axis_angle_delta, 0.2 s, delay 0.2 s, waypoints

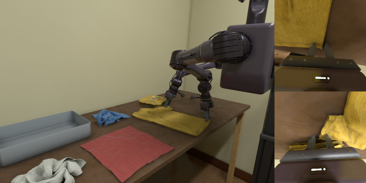R 628 -177 817, 33 6 -94, -18 98 0, 33. L 279 -160 818, -20 -3 -98, 17 -98 0, 30. Base. Camera -195 935 1271, 70 -67 -25, -69 -73 2

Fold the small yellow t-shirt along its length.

right position: 0.0 0.0 -0.2; rotation: -0.89 0.41 -0.22 0.1
left position: -0.3 0.0 -0.4; rotation: 0.02 -0.35 0.94 0.4; gripper: 2.7
base: 0.0 0.0 0.0
